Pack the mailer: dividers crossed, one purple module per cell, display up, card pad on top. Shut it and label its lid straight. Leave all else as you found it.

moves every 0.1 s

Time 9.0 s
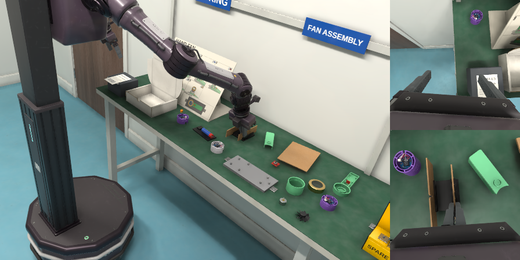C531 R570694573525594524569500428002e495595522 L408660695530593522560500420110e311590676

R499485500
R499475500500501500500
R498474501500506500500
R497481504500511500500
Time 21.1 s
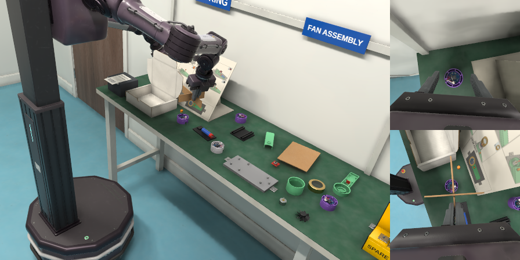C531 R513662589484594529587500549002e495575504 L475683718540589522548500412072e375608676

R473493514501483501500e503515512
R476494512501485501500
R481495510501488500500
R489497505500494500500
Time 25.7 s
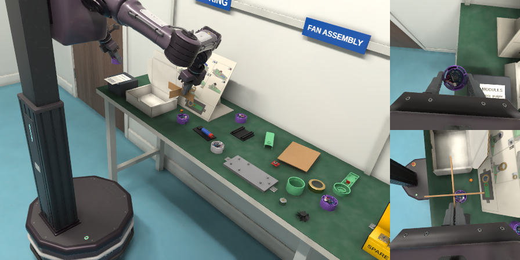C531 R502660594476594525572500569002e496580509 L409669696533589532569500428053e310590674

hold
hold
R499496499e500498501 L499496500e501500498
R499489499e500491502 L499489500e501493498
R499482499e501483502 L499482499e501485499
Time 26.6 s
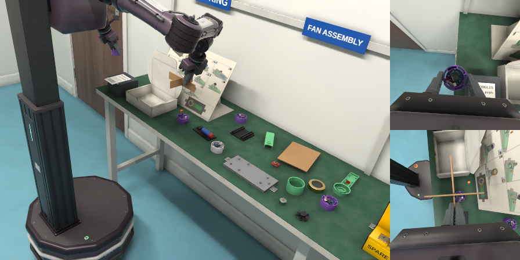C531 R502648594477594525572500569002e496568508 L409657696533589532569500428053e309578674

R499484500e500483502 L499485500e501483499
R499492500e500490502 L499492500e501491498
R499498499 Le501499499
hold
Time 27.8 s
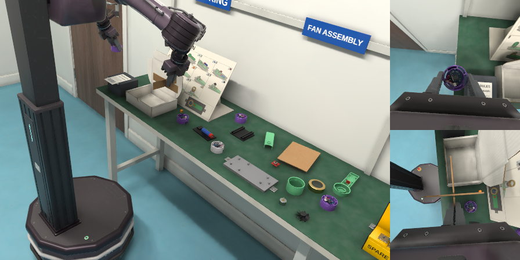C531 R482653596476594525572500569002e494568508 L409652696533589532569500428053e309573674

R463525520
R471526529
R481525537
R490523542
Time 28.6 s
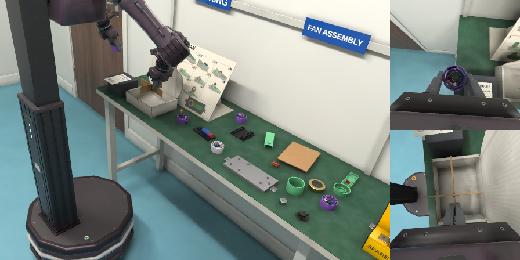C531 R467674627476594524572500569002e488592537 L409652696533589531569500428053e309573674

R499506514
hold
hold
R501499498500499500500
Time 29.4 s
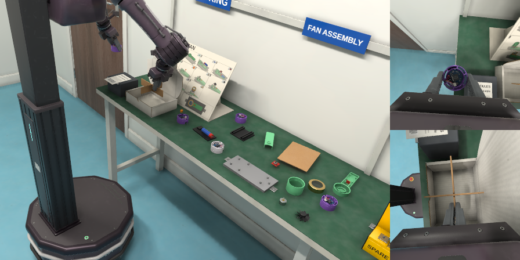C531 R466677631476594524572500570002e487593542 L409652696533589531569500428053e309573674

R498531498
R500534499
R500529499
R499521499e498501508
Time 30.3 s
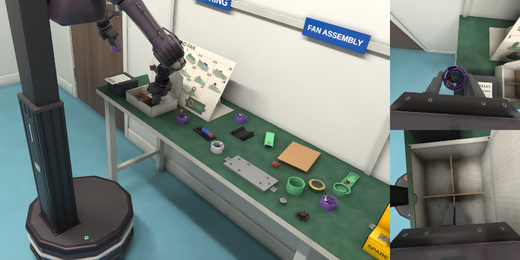C531 R466694631476594525572500570002e484596546 L409652696533589531569500428053e309573674

R500500499500500500540
R500499499500500500540
R500499499500500500540
R500499499500500500540
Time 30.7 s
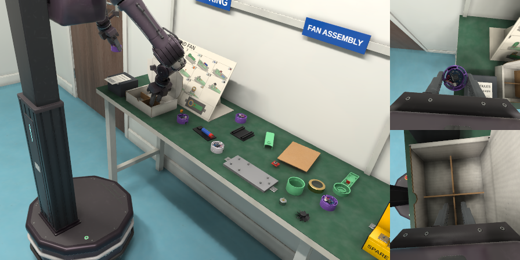C531 R466694631476594525572500570035e484596546 L409652696533589531569500428053e309573674

R500499499500500500537
hold
hold
hold
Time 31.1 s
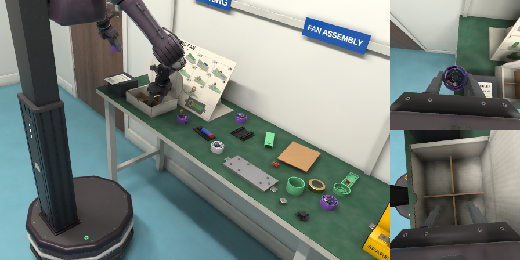C531 R466694631476594524572500570066e484596546 L409652696533589531569500428053e309573674

hold
R500498499
R500486499
R501473497500501499500
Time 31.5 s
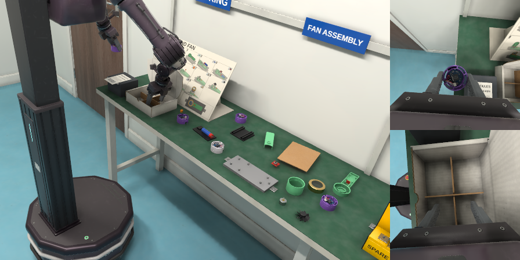C531 R466692631476594524572500570072e485595545 L409652696533589531569500428053e309573674

R505466490500505499500
R509466480500509500500
R514477471499513499500
R518490465498516499500
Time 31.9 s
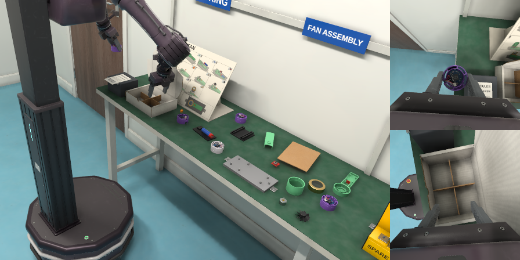C531 R471679624481595527580499560072e489590533 L409652696533589531569500428053e309573674

R519496462499518499500
R519497462499518499500
R518497462498517499500
R519496463498518499500
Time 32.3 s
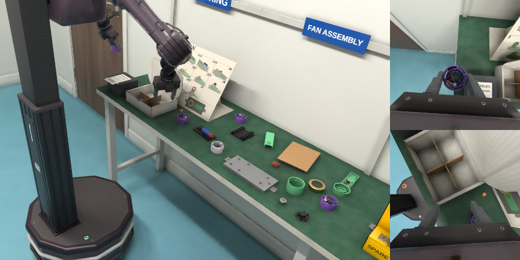C531 R480677608490595528593499536072e489583518 L409652696533589532569500428053e309573674

R519497463499518498500
R519497463499518498500
R520496464499517499500
R522496466499517499500
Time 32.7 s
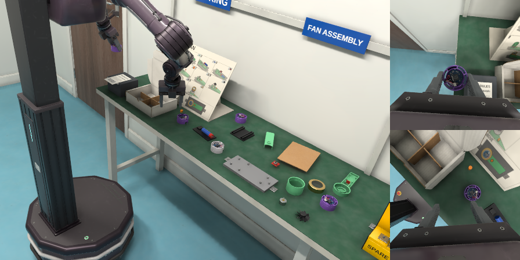C531 R488676594499596528599497512072e489572505 L409652696533589532569500428053e309573674

R524496468500518499500
R527496470501518498500
R530496474501517498500
R532496477502517499500
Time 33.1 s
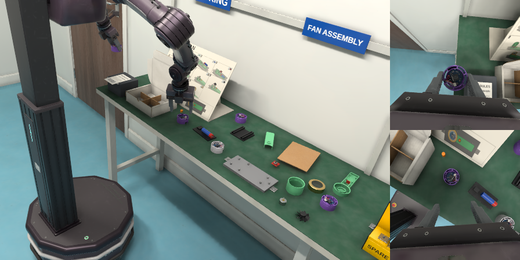C531 R500674580509596527599496485072e489562499 L409652696533589532569500428053e310573674

R534496480503517499500
R536496482503518498500
R538496484503518498500
R539496485504517498500
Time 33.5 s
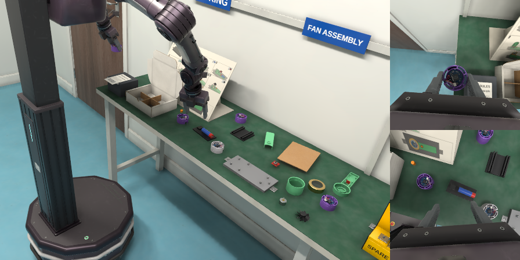C531 R518672572519594528589495455072e490557497 L409652696533589532569500428053e310573674

R539495485504517498500
R538495485504517498500
R538495485504517498500
R539495485504517498500
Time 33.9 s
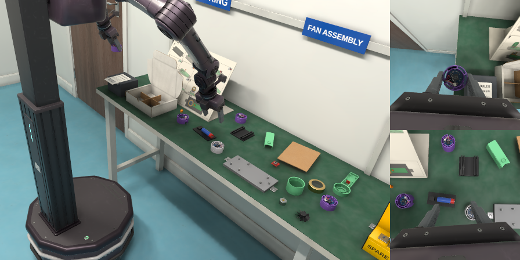C531 R536671566528592527574497433072e490555497 L409652696533589532569500428053e310573674

R539495485503517498500
R537496485503517498500
R533496486503516498500
R527496488503513498500
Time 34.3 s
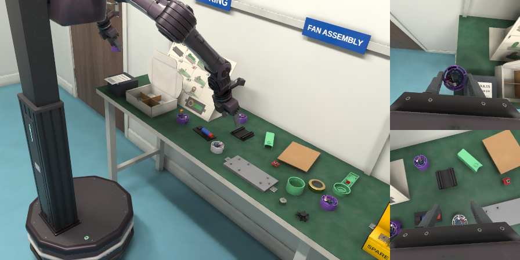C531 R553669560537590524554499416072e490558498 L409652696533589532569500428053e309573674

R515497493502507499500
hold
R499499500
hold
hold
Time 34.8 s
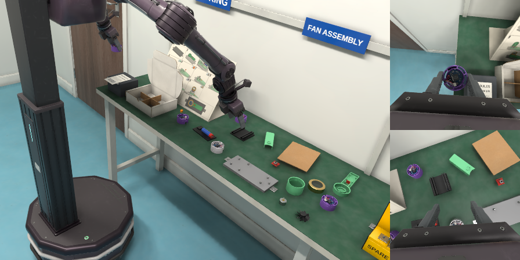C531 R558669558539589523549501413072e490559499 L409652696533589532569500428053e309573674

B499494500
B496484500
B493472499
B491462499
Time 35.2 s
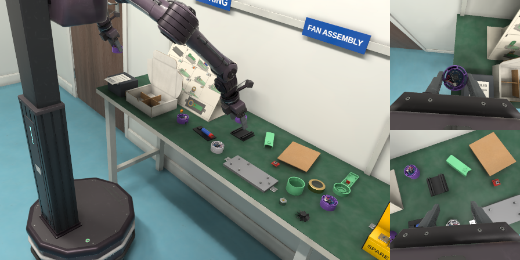C531 R559668555540589522549500413072e494559493 L411653693533589531569499428053e313573668

B489454499
B488449499
B487446498
B488447498
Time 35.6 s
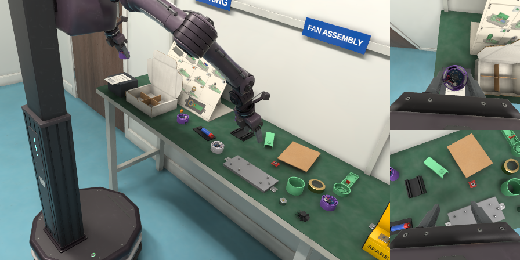C531 R573669532539589523549501413072e505559473 L425652670533589531569500428053e325573649

B488450499
B489455499
B491462499
B493471499
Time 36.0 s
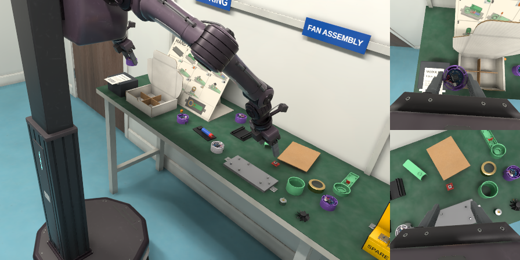C531 R584669513539589523548501413072e516559454 L437652652533589532569500427053e336573631

B496482500
B499492500
B501494500
B504486499
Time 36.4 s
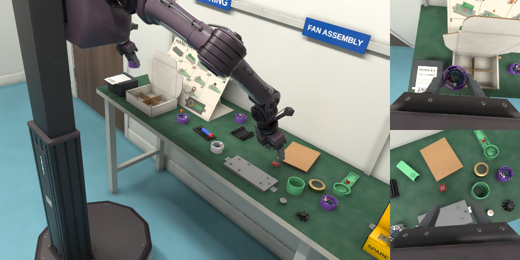C531 R587669509539589522548500412072e519559449 L440652648533589531569500427053e340573626

B506473499
B508462499
B510454499
B512448499
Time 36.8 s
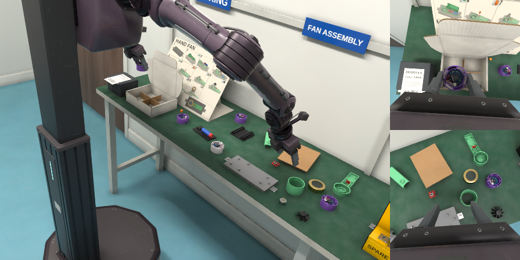C531 R600669499540589522548500412072e532559441 L453652639533589531568500427053e353574618

B512446499
B512447499
B512450499
B511454499
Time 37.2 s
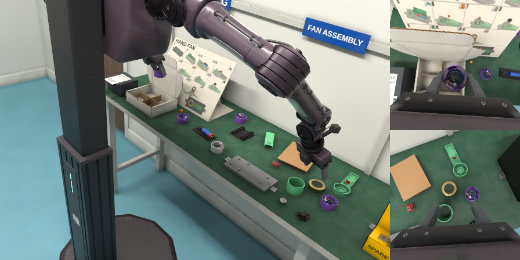C531 R618669487539589522548501412072e552559427 L472652627533589531568500427053e374573605

B509461499
B506470499
B504480500
B502491500
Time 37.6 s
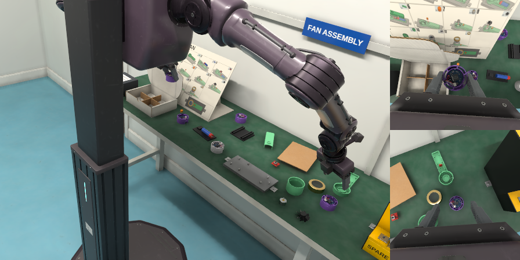C531 R633669476539589522548501412072e564559418 L487652617533589531568501427053e386573597

hold
hold
hold
hold
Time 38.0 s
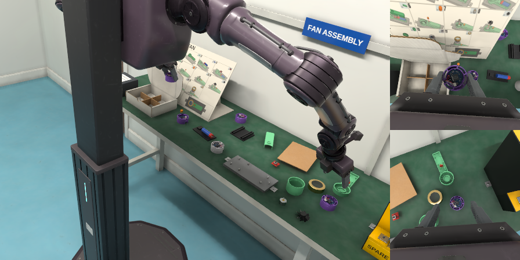C531 R632668477540589522548500412072e564559418 L486652618534589531568500427053e386573597

hold
hold
hold
hold
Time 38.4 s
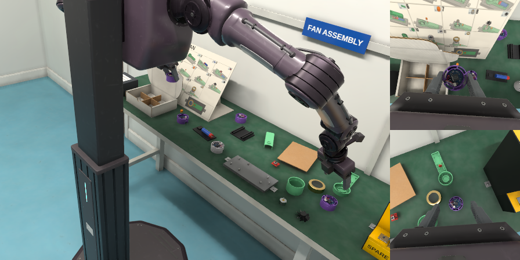C531 R633669477540589522548501412072e564559418 L487652617533589531568500427053e387573597

hold
R500507501 L490508511
R503517501 L481518522
R504523501500499500500 L475523529500499500500
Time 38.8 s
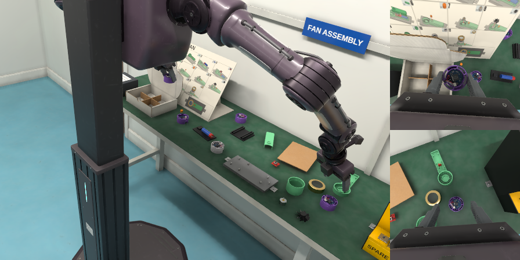C531 R633673477540589522548501412072e564563420 L483656622533589531568500427053e385570597

R505525501 L472526532
R504522502500499499500 L471527534
R502517501 L471527534500499500500
R500508500 L472526534
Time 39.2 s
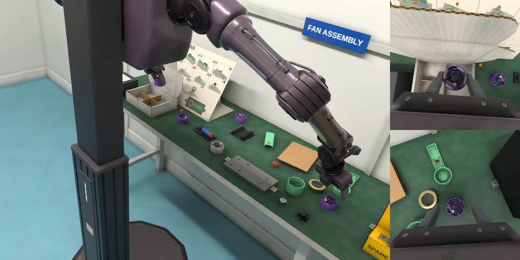C531 R636683478540589522549500413072e563571425 L470668636533589531569500428053e383567597

L472526532
R500499499 L475523528500499500500
L480518523
L489510513
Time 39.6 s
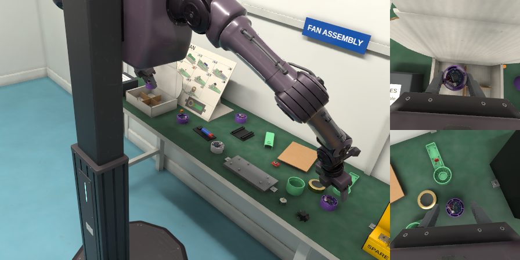C531 R636683478540589522549500413072e563572425 L459679649532589531570500428053e384570597

L496502503
L499499499
hold
hold
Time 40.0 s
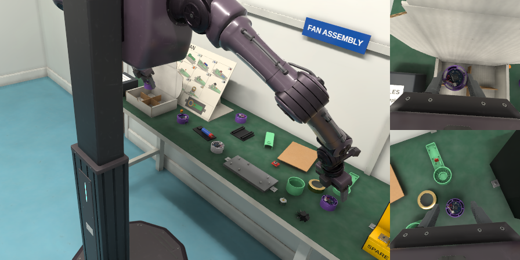C531 R636683478540589523549500413072e563572425 L459679650532589531570500429053e385571597

hold
L500499499
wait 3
L502509502
L504519503501500499500
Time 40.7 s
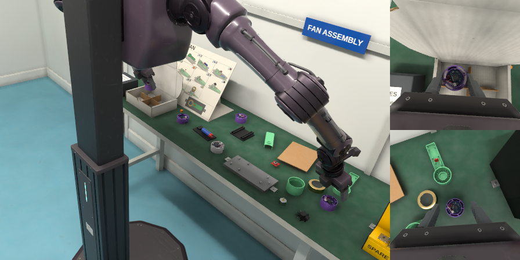C531 R636683478540589523549500413072e563572425 L459681650532589531570500428053e385572596

L504527502
L502530502
L500525500
L499518499
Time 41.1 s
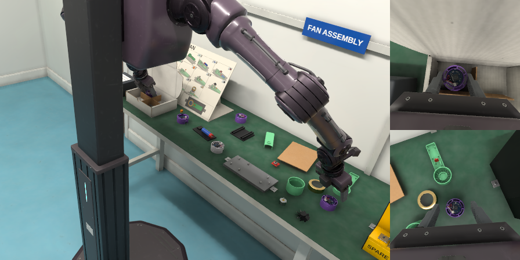C531 R636683478540589522549500413072e563572425 L461694651533589532570500429053e391582593

L499509499
hold
hold
L499499500500501500510
L499499500500501500508
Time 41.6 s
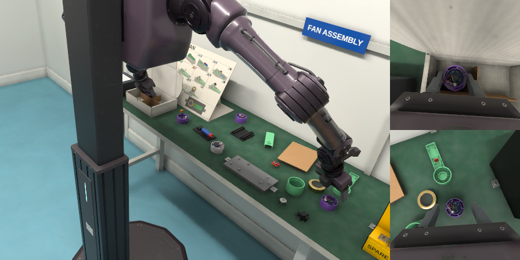C531 R636683478540589522549500413072e563572425 L460696651533589532569500428053e392584593

hold
hold
hold
hold
hold
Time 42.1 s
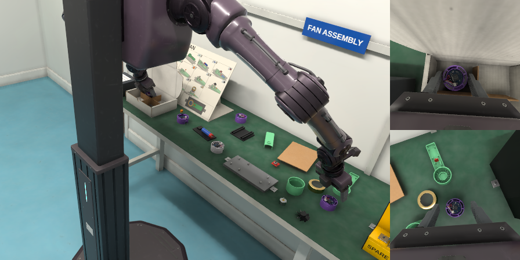C531 R636683478540589523549500413072e563572425 L460696651533589532569500428060e392584593

hold
R499501499 L499498499
R498512499 L499488499
R497525500 L499475498
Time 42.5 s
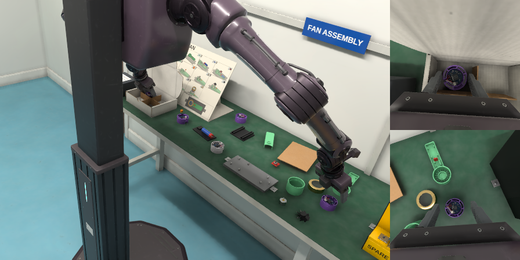C531 R636686477540589522549500413072e563574426 L460693651533589532569500428061e391582594

R497529501 L497465492e482476504
R498525500499500500500 L496462483
R499514500 L499470468499500501500
L503481456
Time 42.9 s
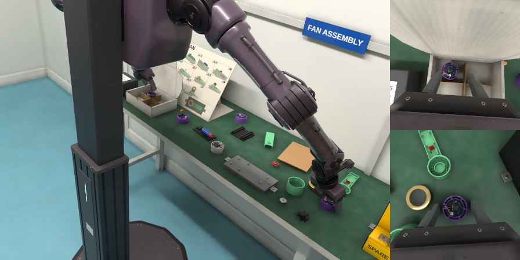C531 R635696478540589522549500413072e562581433 L460679643532589531569500428061e383569595

L505486451499499501500
L507488450
L512491452499500501500
L518495455498500501500
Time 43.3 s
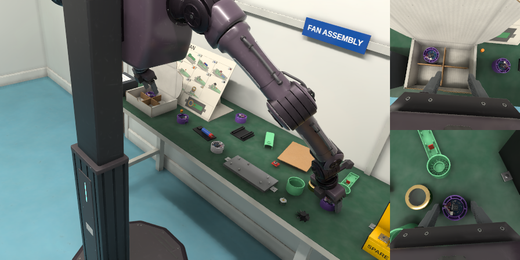C531 R635696478540589522549500413072e562581433 L465674621531590531570500429061e380565595

L528500462498500501500
L536505470499500501500
L541510478499500501500
L544513485498500501500
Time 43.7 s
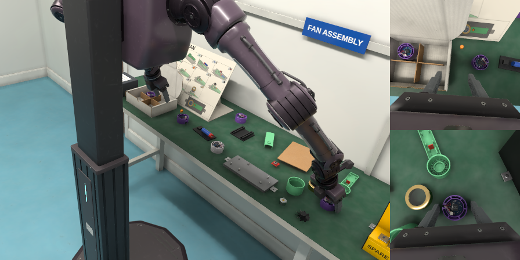C531 R635696478540589522549500413072e562581433 L480676608529591529570500429061e386581589

L546514488498500501500
L544514489499501501500e538537487
L536512491
L526509493500500501500
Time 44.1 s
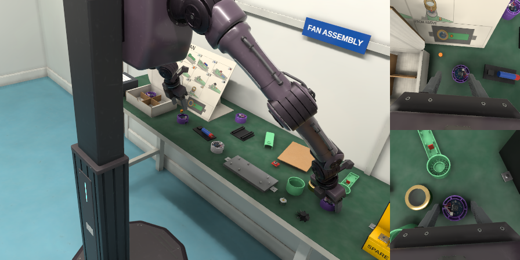C531 R635697478540589522549500413072e562581432 L500682604528592527570500428061e401597584

L513504496
L503501499
hold
hold
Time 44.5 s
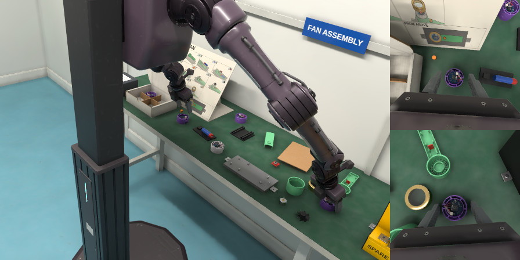C531 R635696478540589522549500413072e562581432 L504683603527593527570501428061e405599584

hold
L499499500
hold
L498499501
hold
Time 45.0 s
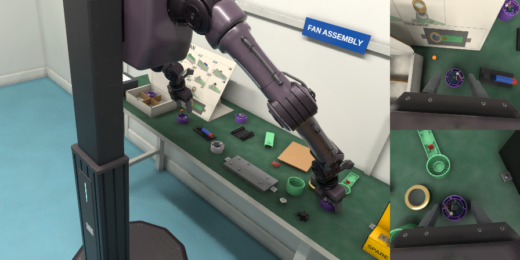C531 R635696478540589522549500413072e562581432 L504683603527593527570501428061e405599584

hold
hold
R499499499500500500460 L499500500500500499511
R499499499500500500460
R498499500500500500460
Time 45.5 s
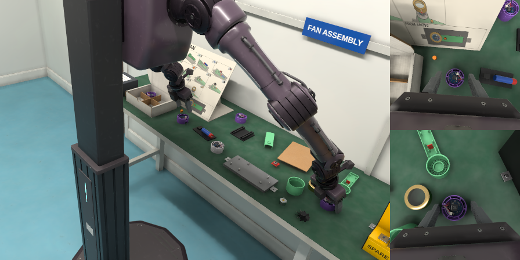C531 R635697478540589522549500413072e562581432 L503683603527592527570500428061e405599584

hold
R499498500500500500460
R499498500500500500490
R499491500500500500490 L498503499
